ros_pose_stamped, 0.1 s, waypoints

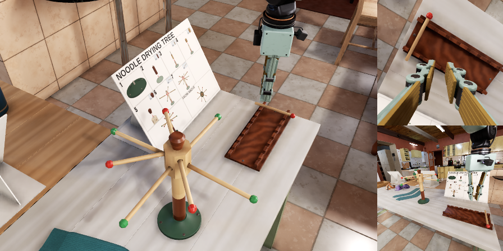R 920 -529 151, -1 1 -100, -38 92 2, 23. Camera 653 400 856, 38 -63 -67, -86 -51 0
pose: {position: {x: 0.9202, y: -0.5287, z: 0.1512}, orientation: {x: 0.195, y: -0.981, z: -0.008, w: 0.002}}
gripper: {position: 0.0233}

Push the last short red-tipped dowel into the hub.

pose: {position: {x: 0.9137, y: -0.5593, z: 0.1332}, orientation: {x: 0.125, y: -0.992, z: 0.001, w: -0.001}}
